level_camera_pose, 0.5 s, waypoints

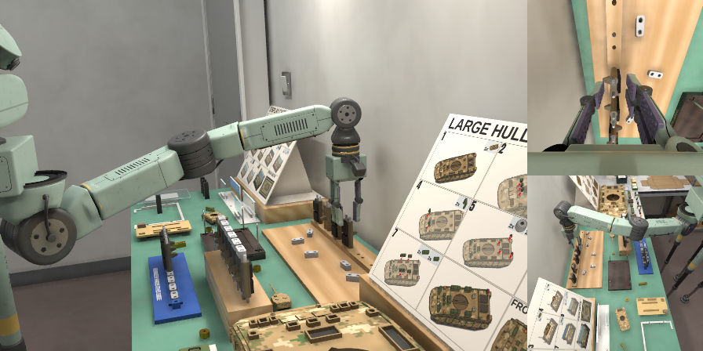R 179 370 1159, 0 100 0, -97 0 -25, 36. Base. Camera 1275, -1 22 98, 100 6 0
R545593540500600500403500475036 B500500500

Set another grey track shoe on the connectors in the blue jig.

R545597540500600500403500475000
